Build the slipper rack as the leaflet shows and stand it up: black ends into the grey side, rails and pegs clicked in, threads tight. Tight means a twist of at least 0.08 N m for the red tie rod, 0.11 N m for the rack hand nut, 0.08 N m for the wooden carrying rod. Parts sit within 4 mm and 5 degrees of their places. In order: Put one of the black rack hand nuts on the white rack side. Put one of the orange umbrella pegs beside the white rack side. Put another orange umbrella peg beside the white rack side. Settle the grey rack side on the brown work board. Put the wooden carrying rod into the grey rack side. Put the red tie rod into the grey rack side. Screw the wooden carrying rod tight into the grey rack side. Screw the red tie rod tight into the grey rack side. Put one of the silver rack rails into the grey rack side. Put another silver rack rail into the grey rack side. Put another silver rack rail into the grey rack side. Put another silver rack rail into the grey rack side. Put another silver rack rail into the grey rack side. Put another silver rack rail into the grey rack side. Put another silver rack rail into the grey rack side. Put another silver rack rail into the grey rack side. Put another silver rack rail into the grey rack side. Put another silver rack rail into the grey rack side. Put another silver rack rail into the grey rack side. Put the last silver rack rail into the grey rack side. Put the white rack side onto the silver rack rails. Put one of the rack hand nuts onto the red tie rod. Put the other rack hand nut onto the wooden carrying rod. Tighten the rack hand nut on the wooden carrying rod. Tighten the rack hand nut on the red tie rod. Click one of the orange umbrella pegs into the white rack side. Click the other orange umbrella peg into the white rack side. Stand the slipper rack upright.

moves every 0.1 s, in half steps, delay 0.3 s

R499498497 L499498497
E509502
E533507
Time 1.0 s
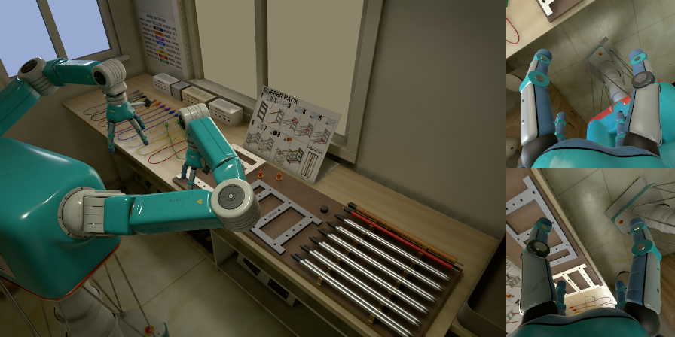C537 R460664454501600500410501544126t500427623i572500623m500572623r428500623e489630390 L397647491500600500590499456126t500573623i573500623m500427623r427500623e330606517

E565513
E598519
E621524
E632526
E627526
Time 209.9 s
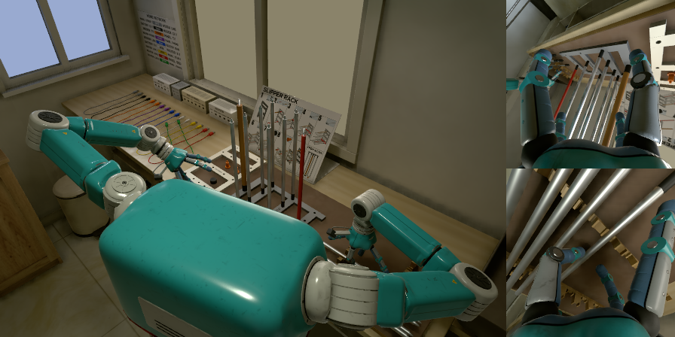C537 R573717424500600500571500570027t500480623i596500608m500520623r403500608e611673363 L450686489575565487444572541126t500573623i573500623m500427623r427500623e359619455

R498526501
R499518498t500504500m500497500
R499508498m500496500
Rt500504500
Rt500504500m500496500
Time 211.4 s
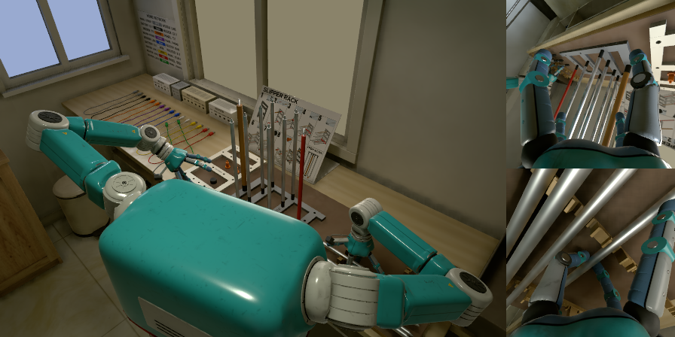C537 R573725425500600500570500571010t500488624i597500608m500511624r403500608e610676363 L450686489575565487444572541126t500573623i573500623m500427623r427500623e359619455

Rt500526480r505500504
R500488500i495500504
R500478500
R499470498
R499466498
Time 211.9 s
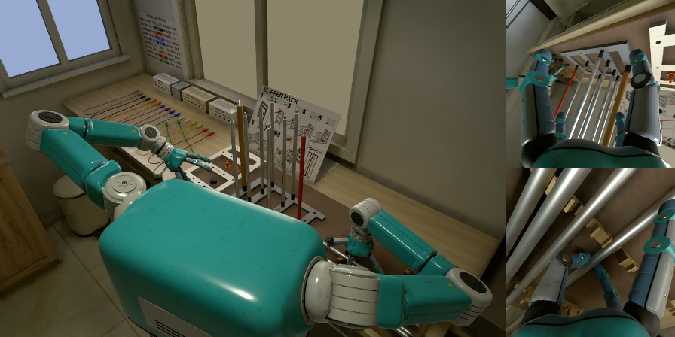C537 R573725425500600499570500571005t500491622i597500608m500509622r403500608e610676363 L450686489575565487444572541126t500573623i573500623m500427623r427500623e359619455

R500468500
R500472500
R499484498
hold
hold
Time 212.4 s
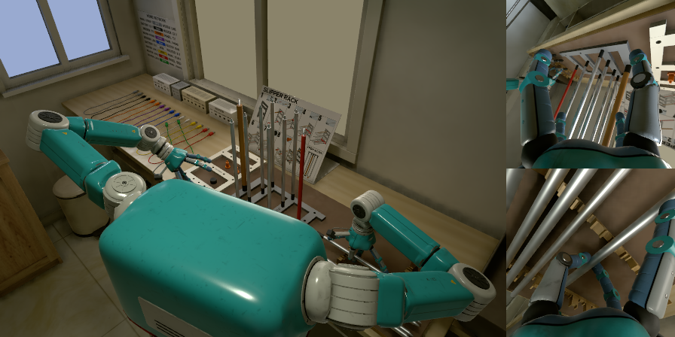C537 R573718425500600500570500571005t500491622i597500607m500509622r403500608e611673364 L450686489575565487444572541126t500573623i573500623m500427623r427500623e359619455

hold
R495490510511488494500
R489484523521476487500
R484478533527466480500
R479476539532460476500
R478474541538456474500
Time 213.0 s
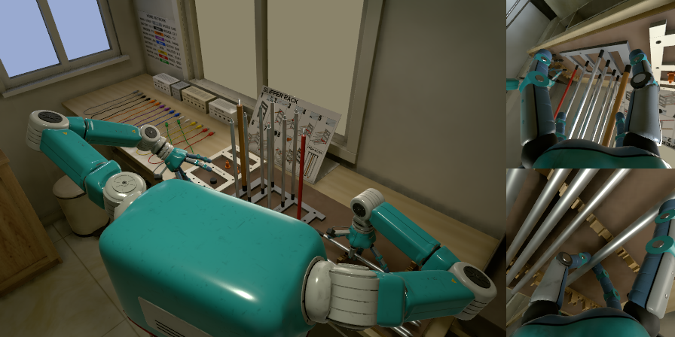C537 R573716426502600503568497574005t500491622i597500607m500509622r403500608e611673364 L450686489575565487444572541126t500573623i573500623m500427623r427500623e359619455

R477474544539456472500
R474474543538456470500
R470474542538456470500
R467472541540458469500
R467472539540460467500
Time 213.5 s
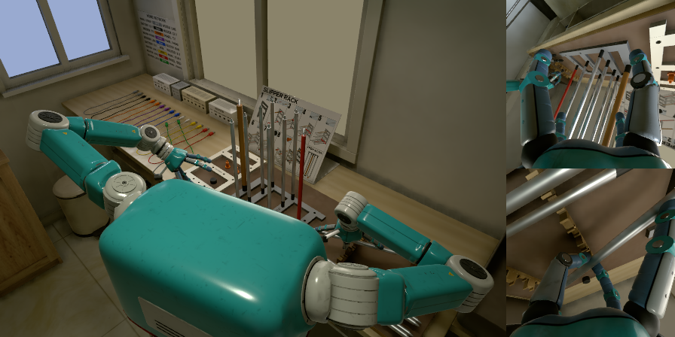C537 R568710437516591537532460586005t500491622i597500607m500509622r403500608e611671368 L450686489575565487444572541126t500573623i573500623m500427623r427500623e359619455

R462472536539462466500
R458470533539462466500
R455468528540462463500e493506511
R451466523540464461500
R444464515539466459500
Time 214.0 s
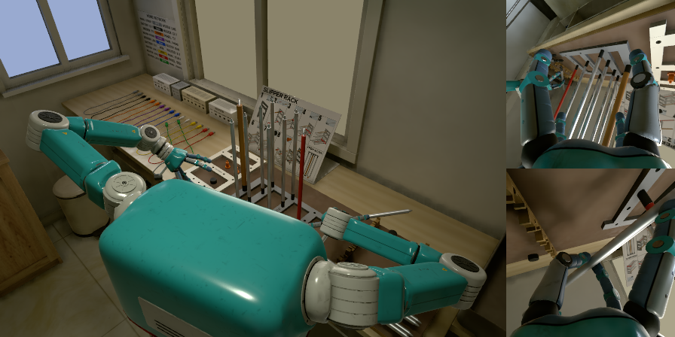C537 R559703449518565574482429568005t500491622i597500607m500509622r403500608e609672370 L450686489575565487444572541126t500573623i573500623m500427623r427500623e359619455

R439462508540468457500
R435462501540468455500
R427462497539468453500e484504529
R418462496536468452500e480496541
R411464501535468448500e476492548
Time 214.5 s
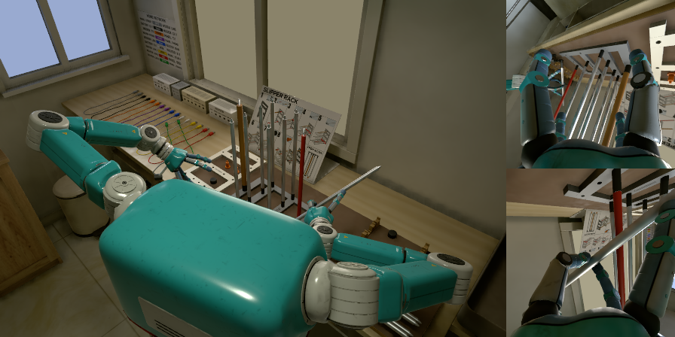C537 R544693455506528596437426525005t500491622i597500607m500509622r403500608e606675374 L450686489575565487444572541126t500573623i573500623m500427623r427500623e359619455

R408468515531466447500e471480558
R405472530525466449500e467462570
R411478547516468454500e464448574
R416484556509470459500e461440572
R436492549504476467500
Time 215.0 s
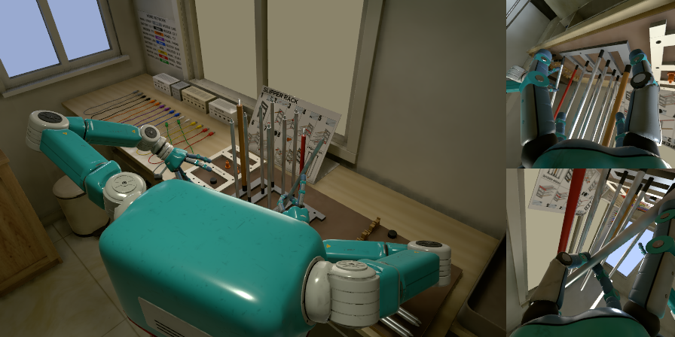C537 R521684456480497598409464480005t500491622i597500607m500509622r403500608e600674386 L450686489575565487444572541126t500573623i573500623m500427623r427500623e359619455

R457500536501484478500
R477506520501492489500
R492510507
R498506501499500498500
R499502498
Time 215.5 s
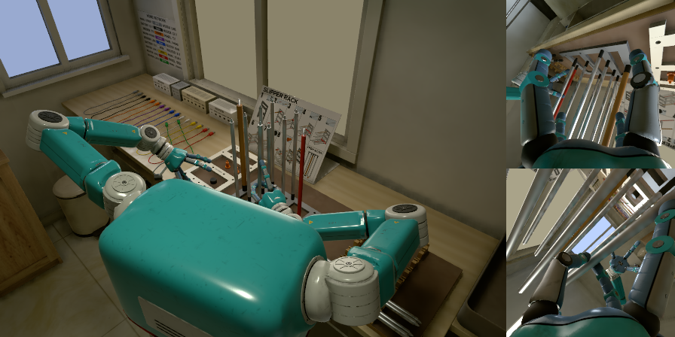C537 R501681469456499590410498456005t500491622i597500607m500509622r403500608e590661402 L450686489575565487444572541126t500573623i573500623m500427623r427500623e359619455

hold
R501500497
hold
hold
hold
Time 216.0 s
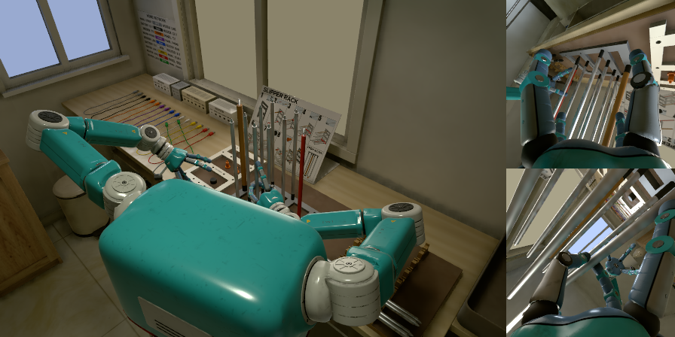C537 R499683470455500589411500455005t500491622i597500607m500509622r403500608e589662403 L450686489575565487444572541126t500573623i573500623m500427623r427500623e359619455

R499504496
R498512494
R499512496
R499506498
R499506498
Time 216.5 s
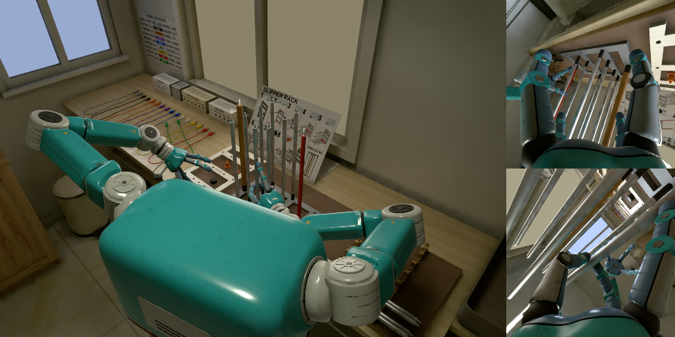C537 R499684470455500589411500455005t500491622i597500607m500509622r403500608e589662403 L450686489575565487444572541126t500573623i573500623m500427623r427500623e359619455

R499508498
R499508498
R499508498
Re499500503
hold
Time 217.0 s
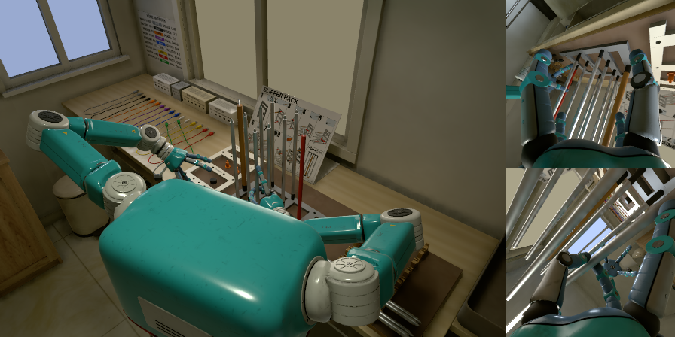C537 R500687469455500590410500455005t500491622i597500607m500509622r403500608e589665402 L450686489575565487444572541126t500573623i573500623m500427623r427500623e359619455

hold
hold
R499504498
R499512498
R499512498
R500516500
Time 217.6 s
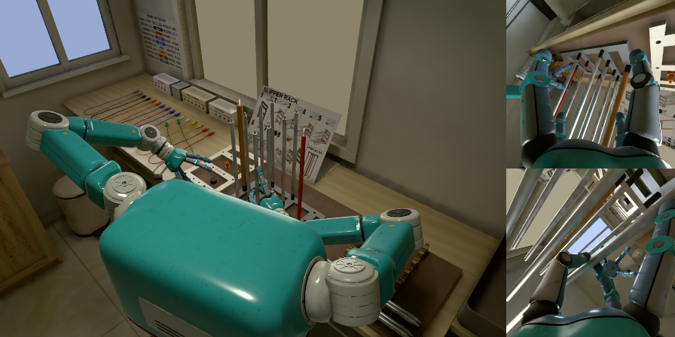C537 R500689469455500589411500455005t500491622i597500607m500509622r403500608e588666402 L450686489575565487444572541126t500573623i573500623m500427623r427500623e359619455

R500520500
R500522500
R497522499
R497520499t500520486i496500503m500473479r504500503
R499514498t500507496i499500501m500490494r501500501
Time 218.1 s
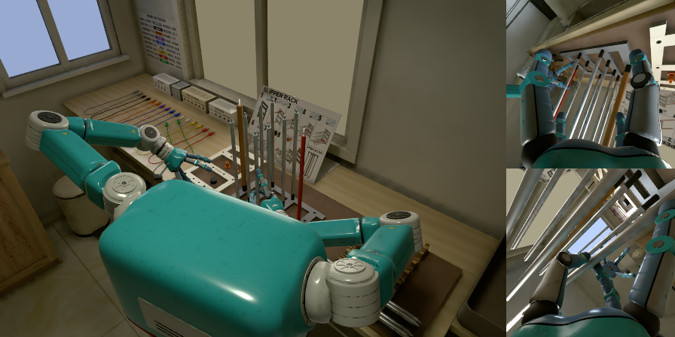C537 R500690469455499590410500455005t500491622i597500607m500509622r403500608e588667402 L450686489575565487444572541126t500573623i573500623m500427623r427500623e359619455

R499508498t500499500i501500500m500501500r500500501
R497502499t500498500m500502500
R499494498t500497500m500503500
R506490485502498499500t500497500m500504500
R512492473501496497500t500495499m500505500r502500502e520486489
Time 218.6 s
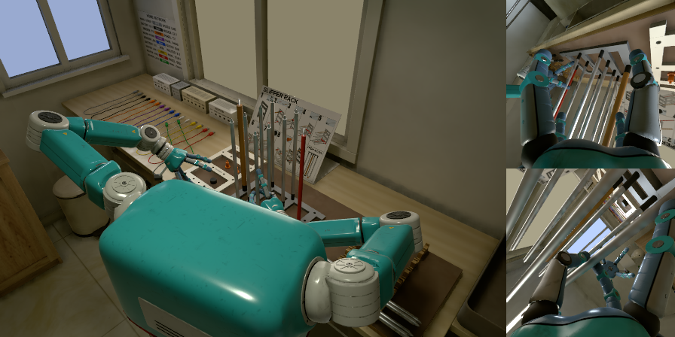C537 R500690469455501589411500455008t500489623i598500607m500511623r401500606e588667402 L450686489575565487444572541126t500573623i573500623m500427623r427500623e359620455

R517496464498490488500t500496500r499500499
R521496463497482480500
R522496465495474468500i501500499m500502501r499500499
R521492468495464460500r499500499
R521492468495458455500
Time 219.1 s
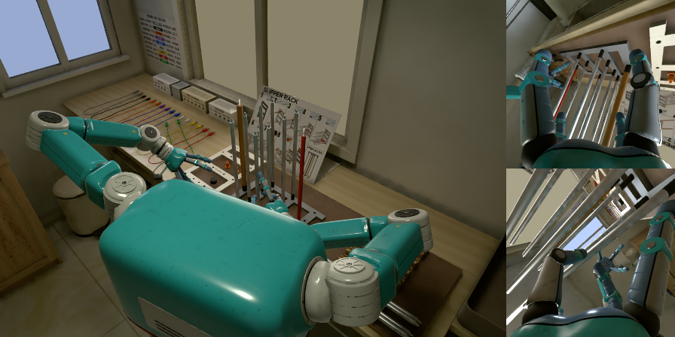C537 R502689463450504587413505450019t500483623i596500608m500516622r405500609e592664400 L450686489575565487444572541126t500573623i573500623m500427623r427500623e359619455

R523494467497456453500
R525496468499454454500i501500499
R527496468500452456500
R530500464502450455500
R531502462504448456500t500497500m500503500
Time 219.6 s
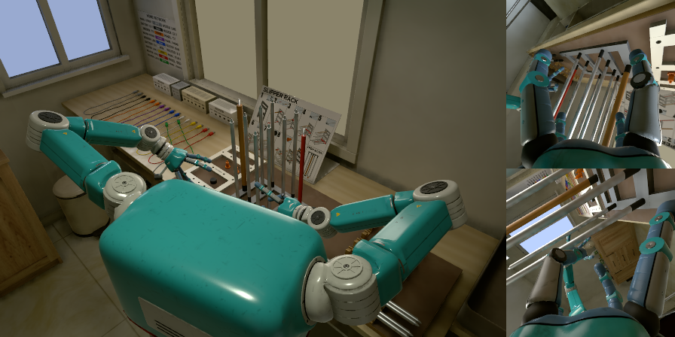C537 R508689454430531564444532424021t500483623i596500609m500517623r405500610e601638395 L450686489575565487444572541126t500573623i573500623m500427623r427500623e359619455

R537506460509446459500i501500499
R541510459514442459500m500503500
R545514457516440461500
R547516457519436464500
R547518459522434465500
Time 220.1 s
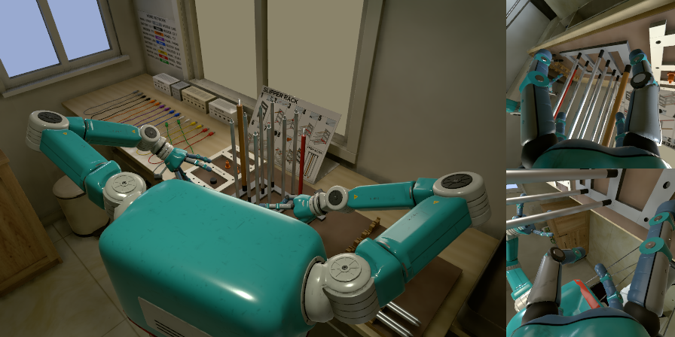C537 R517691443425559531503549413026t500480623i596500609m500519623r405500610e606627387 L450686489575565487444572541126t500573623i573500623m500427623r427500623e359619455

R549520458523432467500
R551522457523432469500
R553524459525430468500
R552524459525430468500
R550524462523430469500e497484499
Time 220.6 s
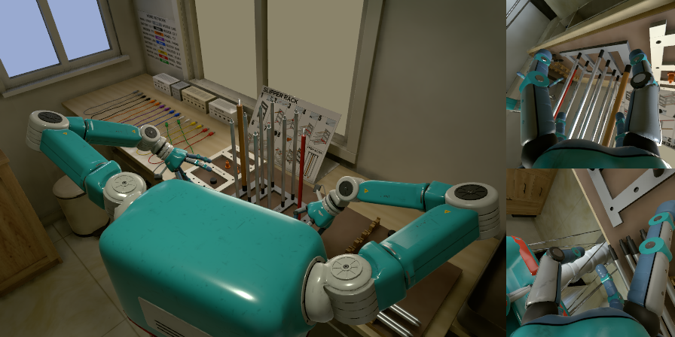C537 R531697431439579502566552446027t500480623i596500609m500520623r405500610e610630381 L450686489575565487444572541126t500573623i573500623m500427623r427500623e359619455

R553526463523428469500e499482496
R551526464523430469500
R551524464523430469500
R550524466521432469500
R543522471518438473500
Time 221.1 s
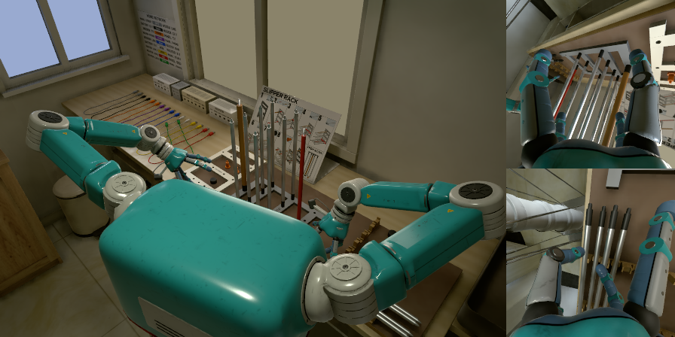C537 R547705420469594491594532514027t500480623i596500609m500520623r405500610e611627379 L450686489575565487444572541126t500573623i573500623m500427623r427500623e359619455

R534518476515448476500
R524512483511466483500
R515506489506480492500
R506500494501490496500e500494500
Re498494505
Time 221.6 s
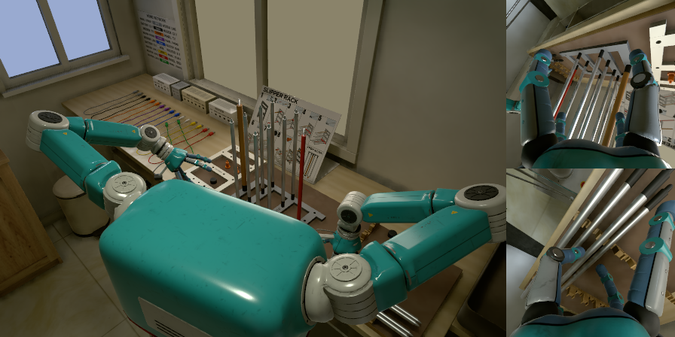C537 R559711413497600498575503567027t500480623i596500609m500520623r405500610e612625376 L450686489575565487444572541126t500573623i573500623m500427623r427500623e359619455

hold
R499500498500502500500
hold
hold
hold
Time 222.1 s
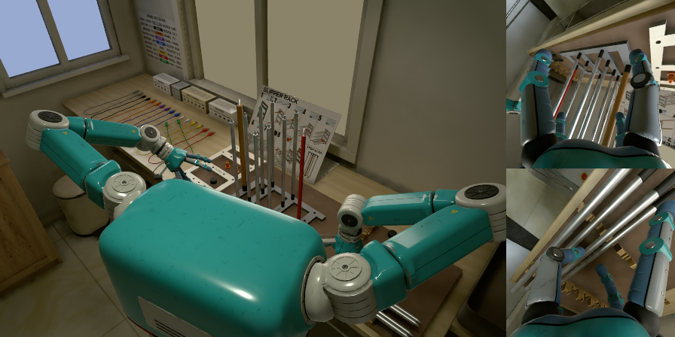C537 R561712412500600500570500571027t500480623i596500609m500520623r405500610e612625375 L450686489575565487444572541126t500573623i573500623m500427623r427500623e359619455

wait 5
R499506498
R499516496
R501528496500502500500
R501534496
R499528496
